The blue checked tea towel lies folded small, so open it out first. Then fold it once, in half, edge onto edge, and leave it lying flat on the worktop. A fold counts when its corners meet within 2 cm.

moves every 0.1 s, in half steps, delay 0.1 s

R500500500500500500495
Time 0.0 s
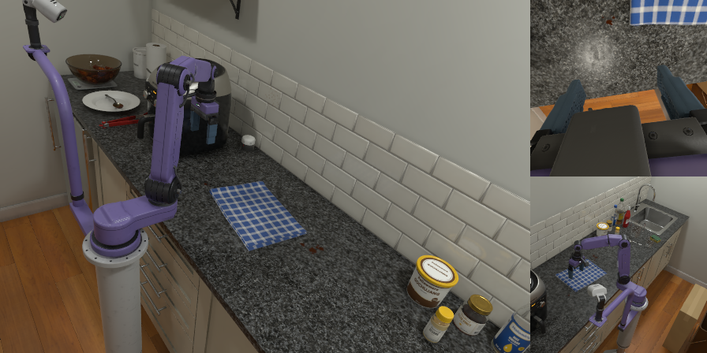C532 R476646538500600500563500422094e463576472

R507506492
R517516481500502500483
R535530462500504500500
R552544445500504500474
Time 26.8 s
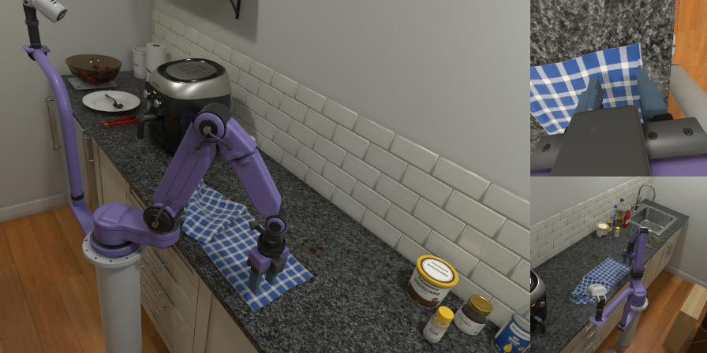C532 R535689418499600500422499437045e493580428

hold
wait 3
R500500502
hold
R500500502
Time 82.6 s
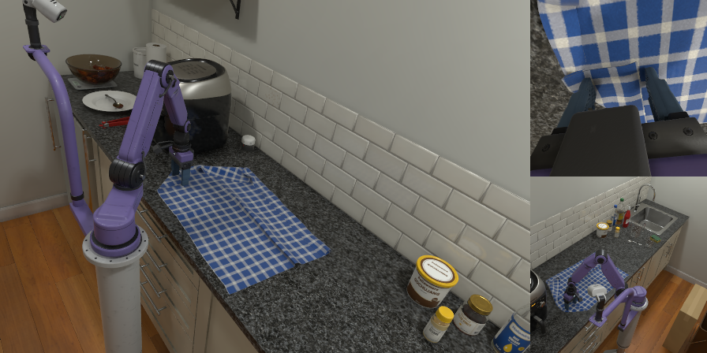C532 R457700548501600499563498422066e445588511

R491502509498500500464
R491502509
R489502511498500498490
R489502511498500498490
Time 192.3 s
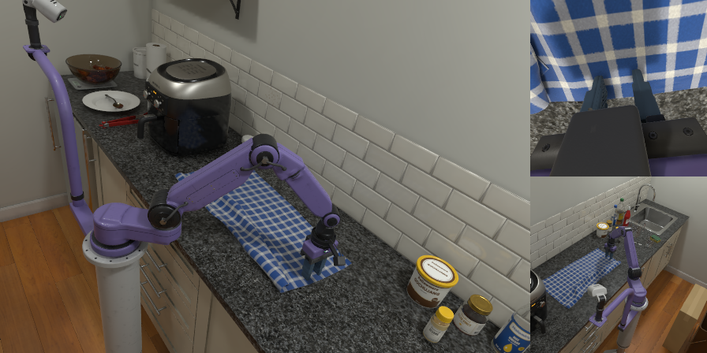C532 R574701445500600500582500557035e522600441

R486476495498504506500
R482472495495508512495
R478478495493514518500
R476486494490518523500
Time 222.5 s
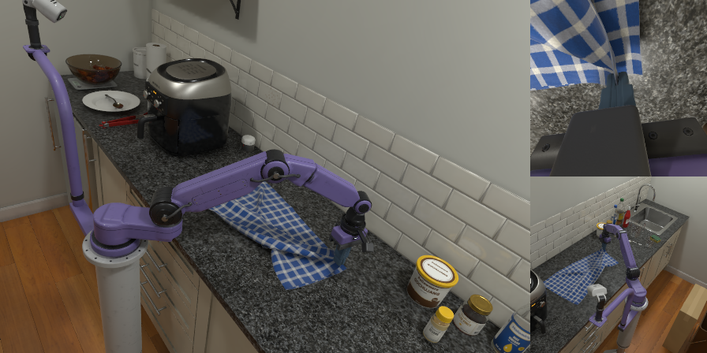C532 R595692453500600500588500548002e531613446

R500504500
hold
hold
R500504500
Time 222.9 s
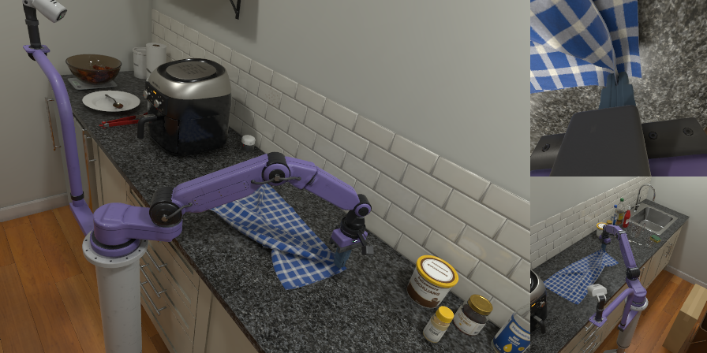C532 R595694453500600500588500548002e532614446

R500510500
R498518500500500502500
R498522498
R500518498
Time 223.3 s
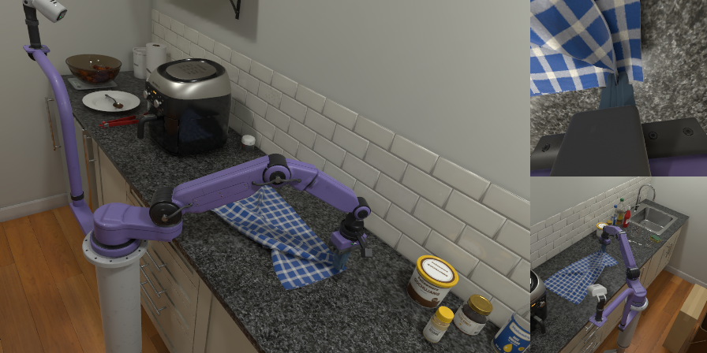C532 R595697453499600500587500548002e532615446

R500514498
hold
hold
hold
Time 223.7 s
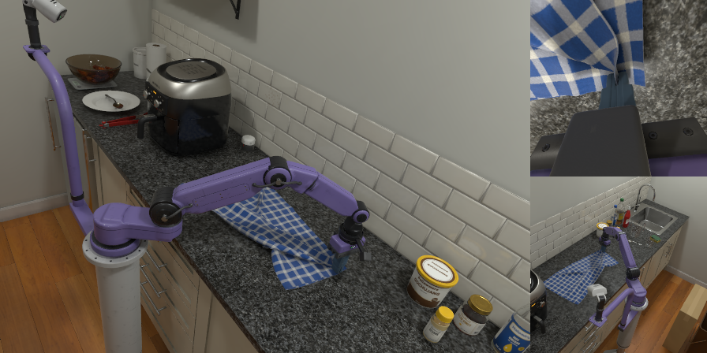C532 R595699452500600500588500548002e533616446

R500500502500502500524
hold
R500500500500500500500
hold
hold
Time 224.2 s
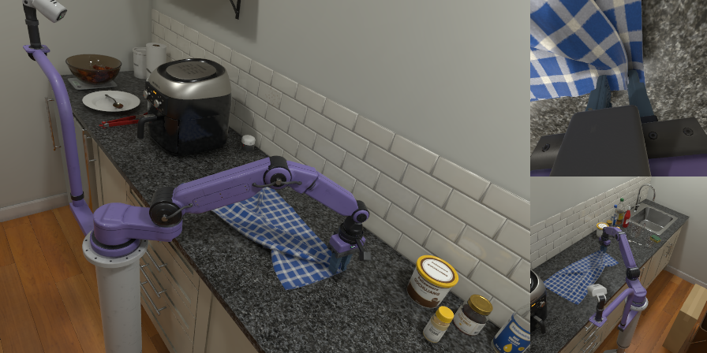C532 R595699453500600500588500548026e533616446

hold
R502496502
R508490505
R515490509
R525494514
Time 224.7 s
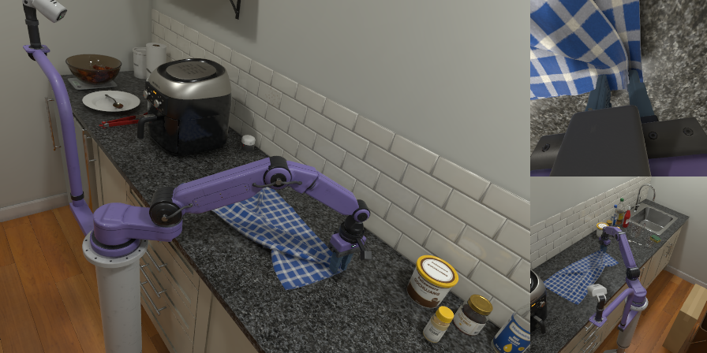C532 R596698453500600500588500548026e534618447

R525502514
R517510509
R510514505
R504512502
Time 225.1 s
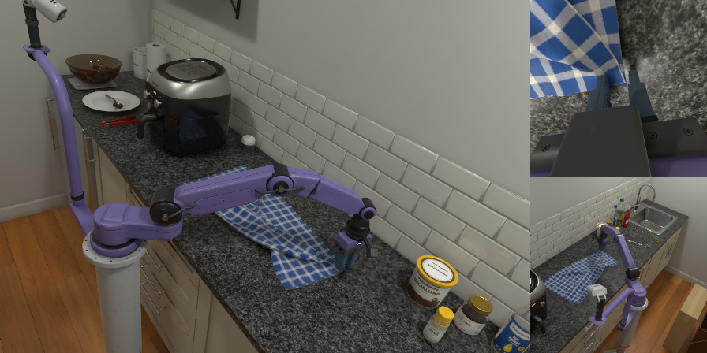C532 R600698455499600500588501548026e536623448

R500510500
hold
hold
hold
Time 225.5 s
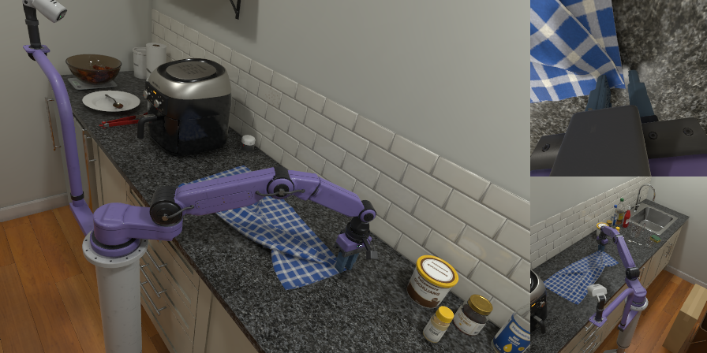C532 R601700456500600500588500548026e536625448

R500490500
R500478500
R500464500
R500454500
R502458500
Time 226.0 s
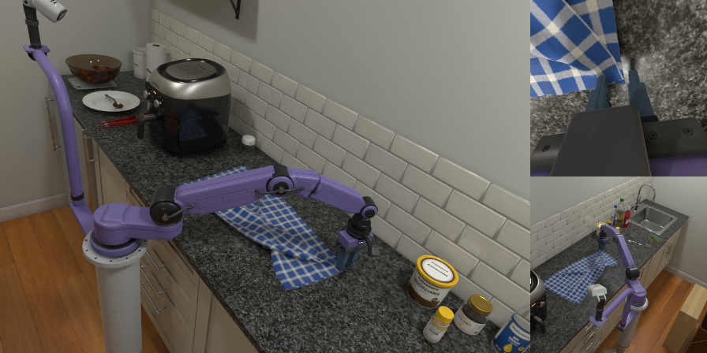C532 R601696456499600500588500548026e536623448

R500472500
R500486500
R500496500
hold
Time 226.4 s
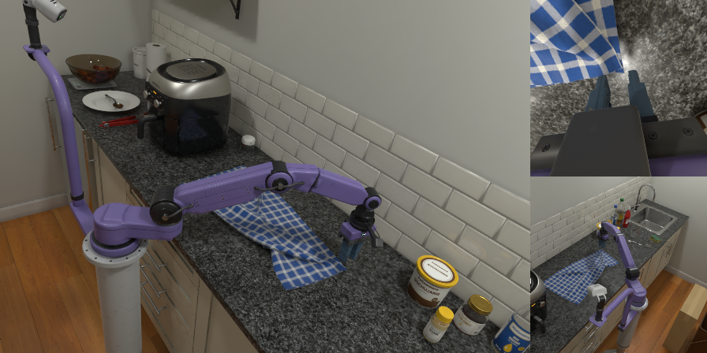C532 R601689456500600500588500548026e535621448

hold
R485496511
R468490524500500500503
R447482543
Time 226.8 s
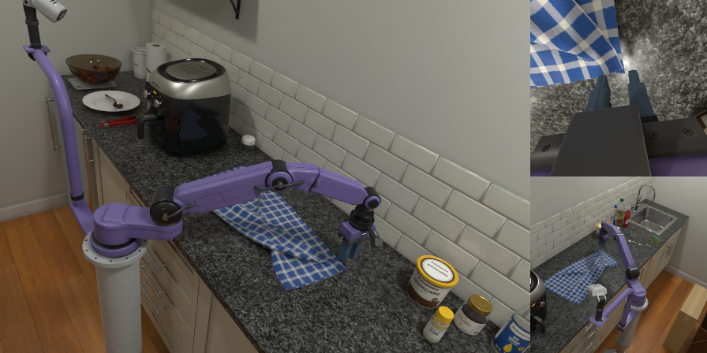C532 R599689456500600500588500548026e534619449

R428474553500500500505
R418472561
R416476563
R416482565500498502500
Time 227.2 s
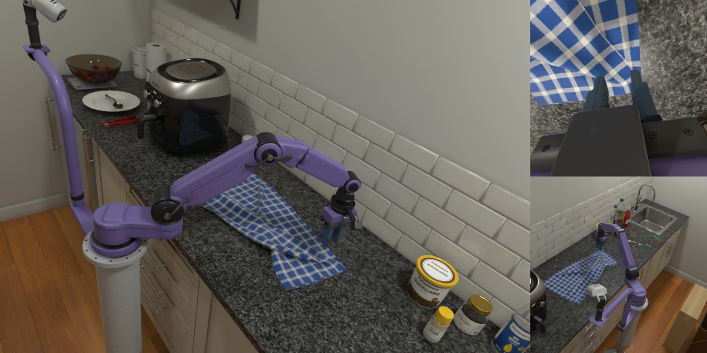C532 R585684467500600500588500548031e523602454

R415488567500496502504
R415496567500494502500
R415500569500494500500
R415500569500494500500
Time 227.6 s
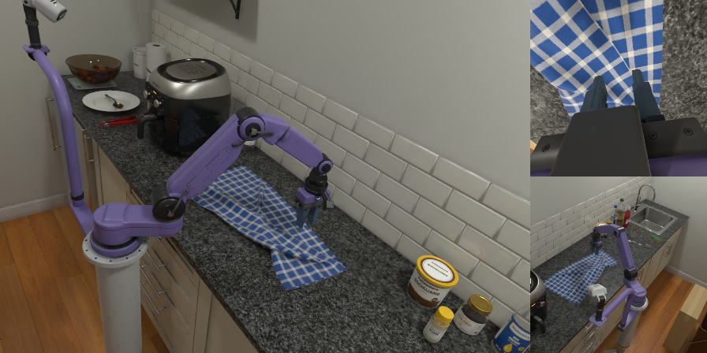C532 R566681482500600500586500550035e510592461

R415500567500494502503
R417500567500494502500
R417500567500494500500
R415500569500492500500
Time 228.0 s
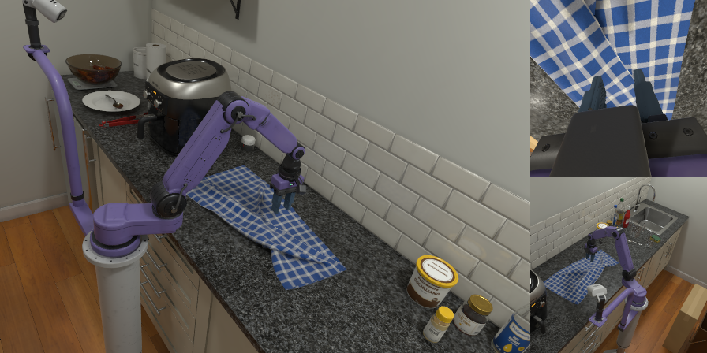C532 R547681497500600500584500554038e499586468

R415500569
R415500569500494500500
R415500569502492500504
R417500567502494502500
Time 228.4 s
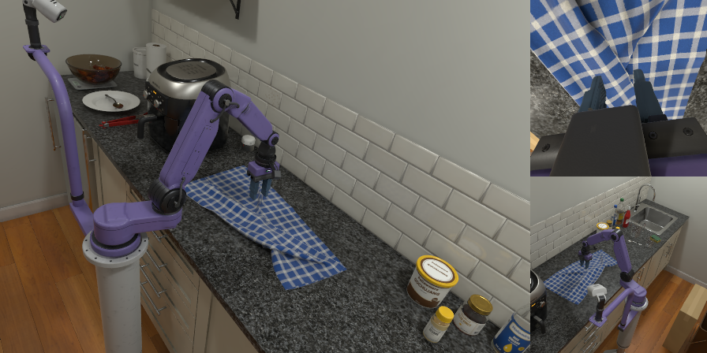C532 R528681512500600499581500558038e489583475

R417500567500494502505
R415504567500494500500
R415508567500494500500
R417514569500494502500
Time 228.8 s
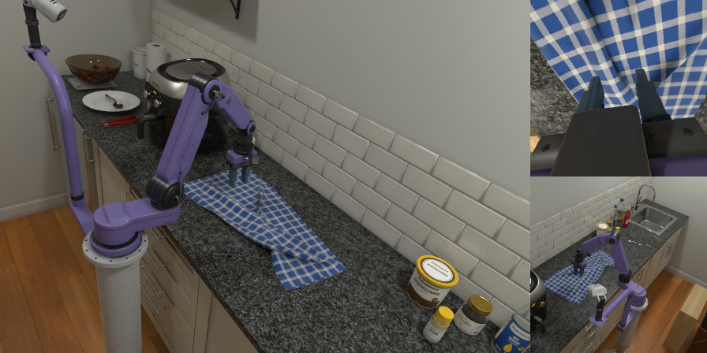C532 R507681528500600500578500563043e478582485

R419520567500496502500
R419524567500496502500
R422526565500496502500
R432530558500496502500
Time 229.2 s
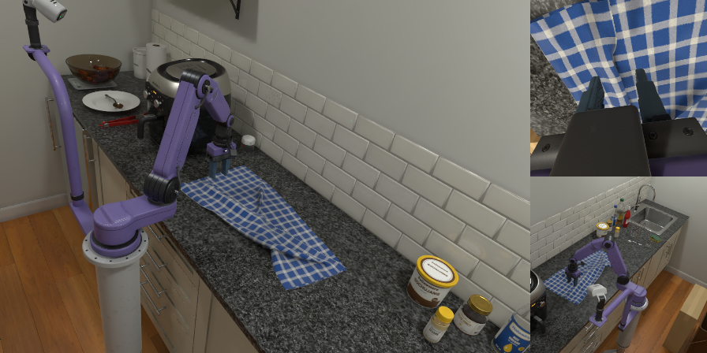C532 R488686543499600499576501565043e470585497

R447534545
R468532528500498500500
R485524515
R496512506
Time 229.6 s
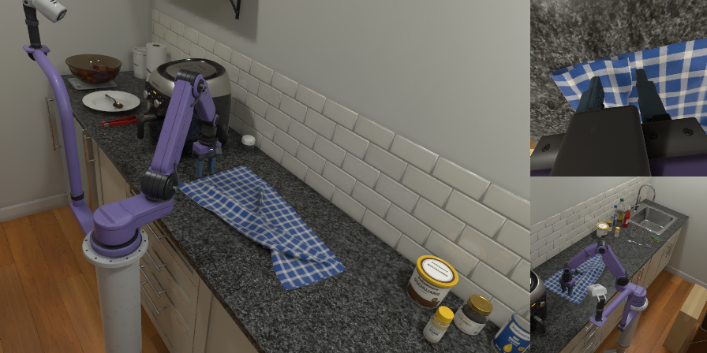C532 R478692551499600498575502567043e467589504

R500504502
hold
hold
hold
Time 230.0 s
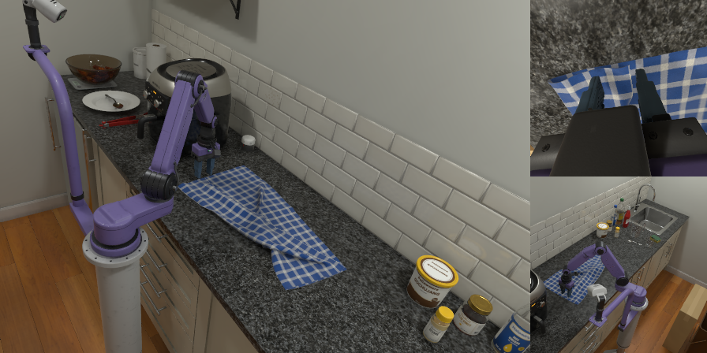C532 R478694552499600499574502567043e467590506

hold
R500508498
R502516496500502500500
R504522496
R504524496500502500500
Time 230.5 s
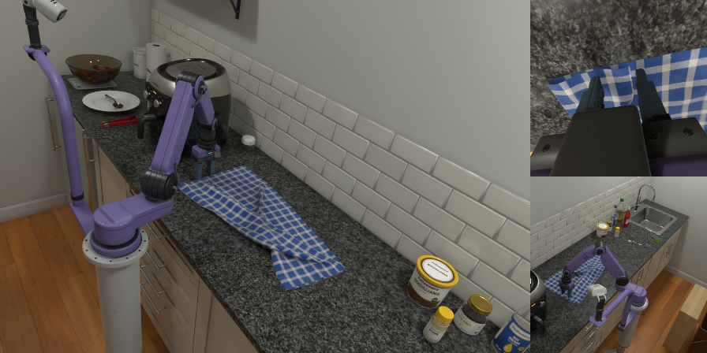C532 R478696551499600499575502566043e468590507

R502520498
R500512498
R500506500
hold
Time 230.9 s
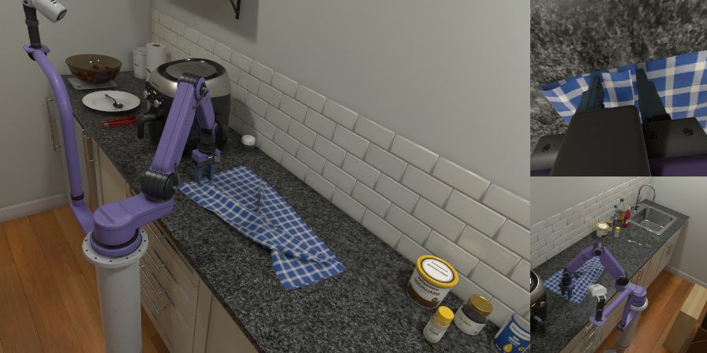C532 R479700551499600499575502566043e469592509

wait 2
R500502500
R500504500
R500506500
R500506500500500500494
R498506498
R496506496500500500490
R494506494500500500490
R494506494500500502492
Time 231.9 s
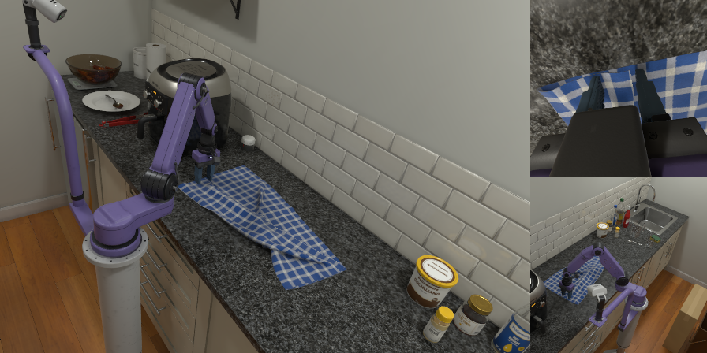C532 R478700551499600499575502566033e469592509

R492506493
R494506496498500500495
R494504494
R494504496
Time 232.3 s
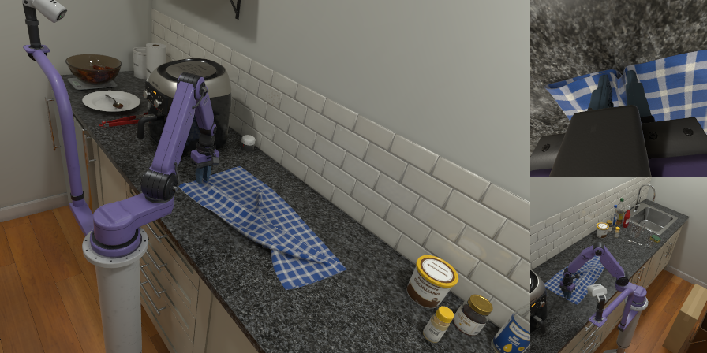C532 R477700550498600499575502566021e468592508

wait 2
R498506498
hold
R498504498500500500500
R498504498507500492500
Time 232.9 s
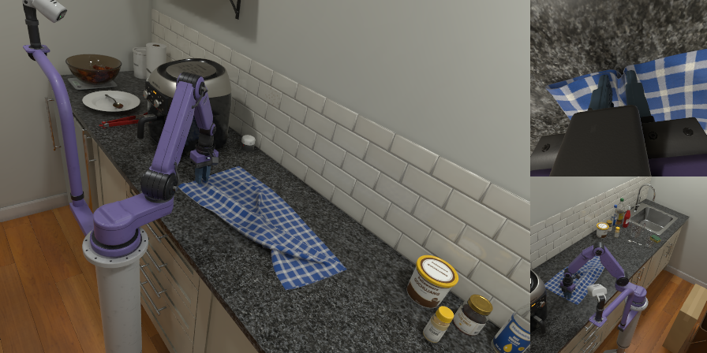C532 R477700550498600499575502566021e468592508

R498502498513500483500
R500500498517500479500
R500500498517500479500
R498500498515500479500
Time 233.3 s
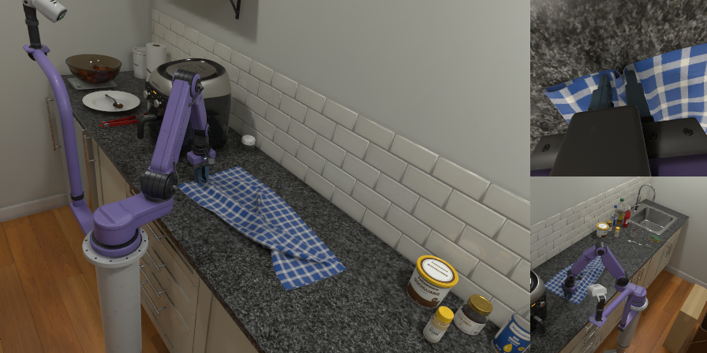C532 R477700549508599508575489565021e465589506

R498500498515500481500
R498502498513500487500
hold
hold
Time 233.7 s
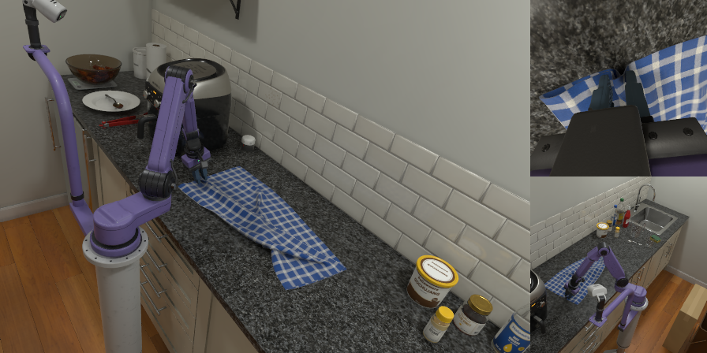C532 R477699549521596519572472563020e460586504

R500504500
hold
hold
R500504498505500492500e498504496
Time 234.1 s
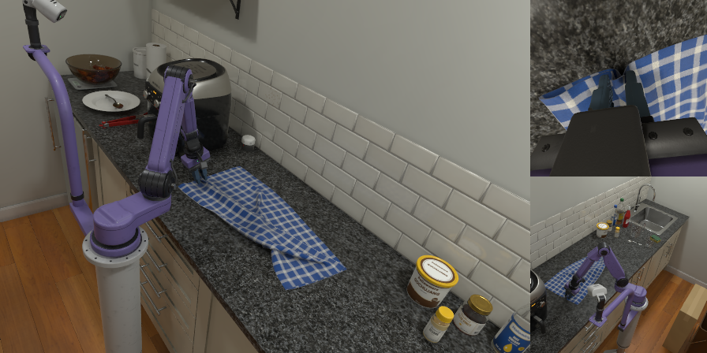C532 R477699549521596519572471563020e460586504

R500502498511500485500e497506490
R500502498513502483500e495508488
R500502498513502483500
R500502498513500485500
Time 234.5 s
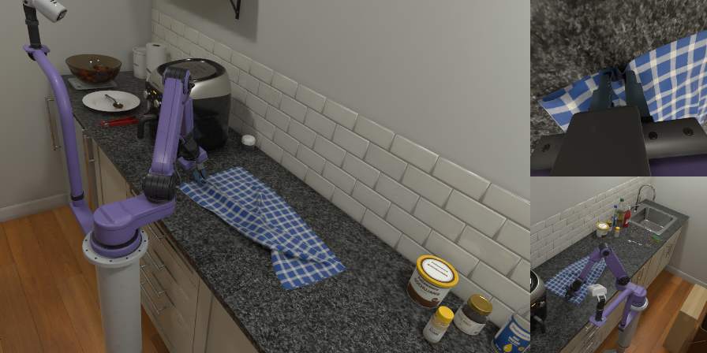C532 R477698549530592526570461560020e459587501

R500502500511500487500
R500504500507500492500
hold
hold
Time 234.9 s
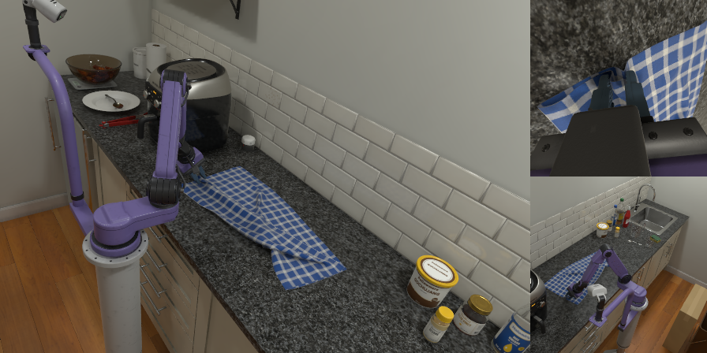C532 R476698549538587533566450557020e458588499

R500506500500500500497
R498506498500500500493
R498508498
R498508498
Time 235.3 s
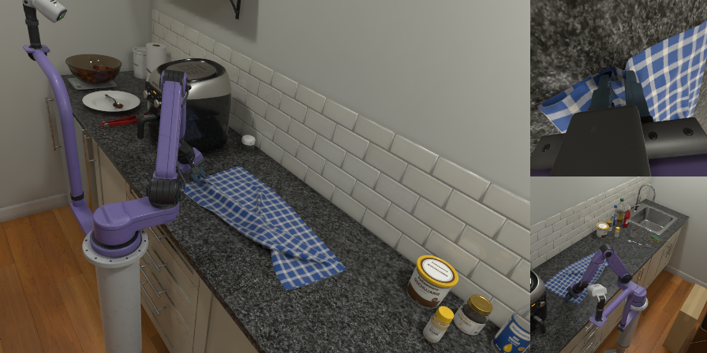C532 R476698549538586533565450556019e458588499

hold
hold
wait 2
R498500498
R498494498500500500495
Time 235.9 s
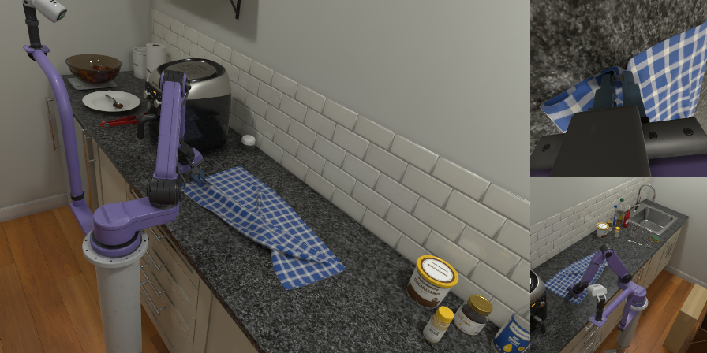C532 R476698549538586533565450556014e458589499

R500490500
R500490500500500500493
R498494498
R496496498
